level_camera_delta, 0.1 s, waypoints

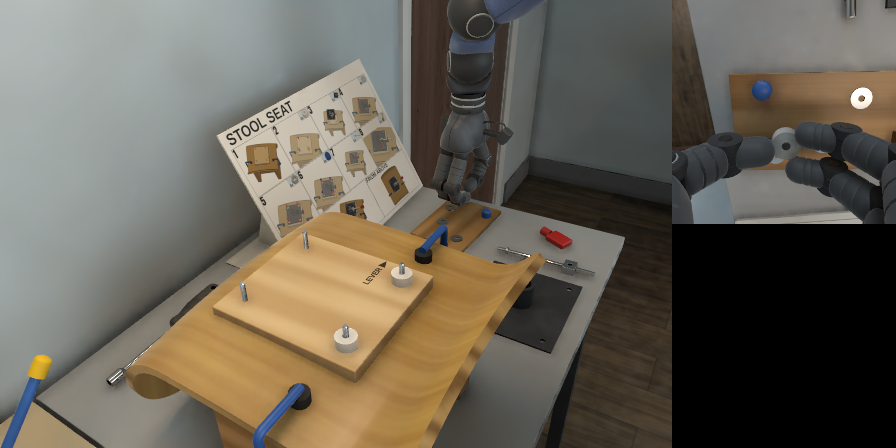R 209 573 968, 1 100 0, -68 0 -73, 11, tips 0 -19 158, 15 17 160, -15 12 160. Base. Camera 625, -4 54 84, 100 7 0

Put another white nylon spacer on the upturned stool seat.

R441442450500500501489t500503499i500495498m500499499 B500500500
